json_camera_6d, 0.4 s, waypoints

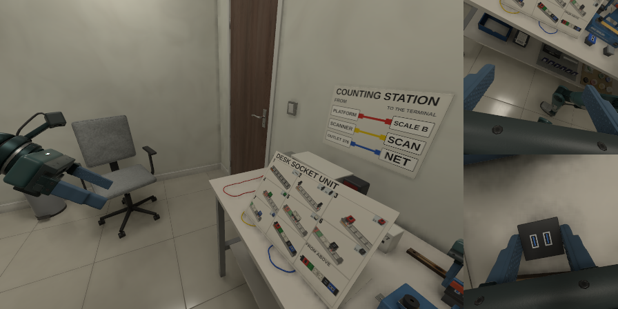R 593 354 474, -27 93 24, -47 -35 81, 48. L -263 74 375, 72 51 47, 48 13 -87, 110. Base. Camera 564, 0 -91 -41
{"right": {"position": [0.593, 0.354, 0.474], "rotation": [-0.837, -0.108, -0.536, -0.473, -0.349, 0.809], "gripper": 0.048}, "left": {"position": [-0.263, 0.074, 0.375], "rotation": [0.505, -0.849, 0.153, 0.478, 0.127, -0.869], "gripper": 0.110}, "base": [0.000, 0.000, 0.000]}

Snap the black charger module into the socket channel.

{"right": {"position": [0.593, 0.329, 0.447], "rotation": [-0.853, -0.121, -0.507, -0.440, -0.354, 0.825], "gripper": 0.043}, "left": {"position": [-0.262, 0.074, 0.375], "rotation": [0.505, -0.849, 0.154, 0.478, 0.127, -0.869], "gripper": 0.110}, "base": [0.000, 0.000, 0.000]}
